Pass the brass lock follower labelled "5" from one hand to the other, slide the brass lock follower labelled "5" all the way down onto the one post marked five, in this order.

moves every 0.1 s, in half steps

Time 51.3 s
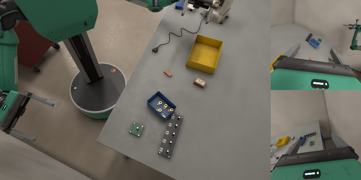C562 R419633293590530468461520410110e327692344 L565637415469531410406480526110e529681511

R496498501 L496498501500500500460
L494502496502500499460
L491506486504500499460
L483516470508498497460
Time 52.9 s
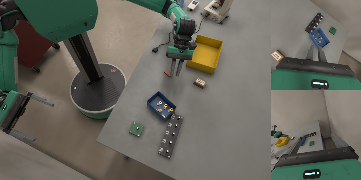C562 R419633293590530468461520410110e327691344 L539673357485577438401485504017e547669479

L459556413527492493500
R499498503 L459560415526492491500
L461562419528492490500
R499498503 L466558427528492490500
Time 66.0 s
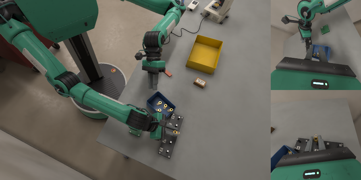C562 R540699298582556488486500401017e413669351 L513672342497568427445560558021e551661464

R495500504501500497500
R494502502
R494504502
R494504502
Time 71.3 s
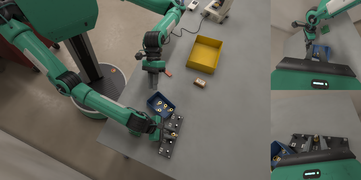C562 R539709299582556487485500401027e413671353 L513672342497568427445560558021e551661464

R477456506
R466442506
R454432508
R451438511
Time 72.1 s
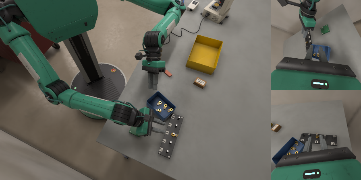C562 R525689301582556487485500401027e398680346 L513672342497568427445560558021e551661464

hold
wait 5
R498498501
hold
R498496501
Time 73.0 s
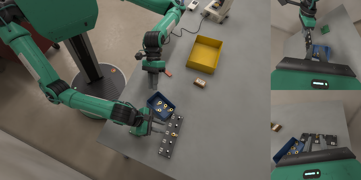C562 R525689301582556488485500401027e398680347 L513672342497568427445560558021e551661464

R498496501
hold
hold
hold
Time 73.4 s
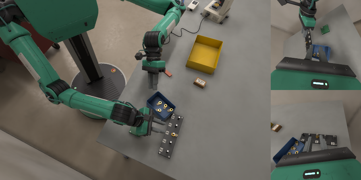C562 R525689301582556488485500401027e398680347 L513672342497568427445560558021e551661464

hold
hold
hold
hold
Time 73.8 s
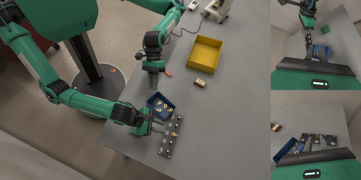C562 R525689301582556488485500401027e398680347 L513672342497568427445560558021e551661464

done
